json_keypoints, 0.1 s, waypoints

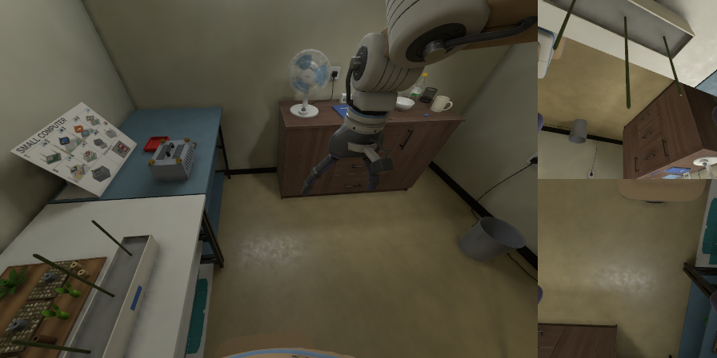R 367 -181 368, 0 0 -100, 0 100 0, 126, tips 0 -74 146, 0 74 147. L 245 478 399, 26 -43 -86, 87 50 1, 126, tips 0 75 146, 0 -74 147. Base. Head -5 44. Camera 97 -4 671, 71 -7 -70, -9 -100 0
{"right": {"points": [366.9, -181.1, 488.1, 366.7, -254.3, 368.1, 366.7, -108.2, 368.1], "thumb": [0.0, -74.4, 146.1], "index": [0.0, 73.6, 146.7]}, "left": {"points": [214.6, 529.9, 502.2, 308.7, 514.5, 399.0, 182.2, 441.3, 398.1], "thumb": [0.0, 74.5, 146.0], "index": [0.0, -74.1, 146.6]}, "base": [0.0, 0.0, 0.000], "head": [-0.090, 0.771]}

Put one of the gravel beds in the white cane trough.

{"right": {"points": [366.5, -181.4, 488.3, 366.5, -254.4, 368.3, 366.5, -108.3, 368.3]}, "left": {"points": [214.0, 529.8, 502.1, 308.5, 514.7, 399.2, 182.2, 441.3, 397.8]}, "base": [-0.3, 2.8, -0.015]}
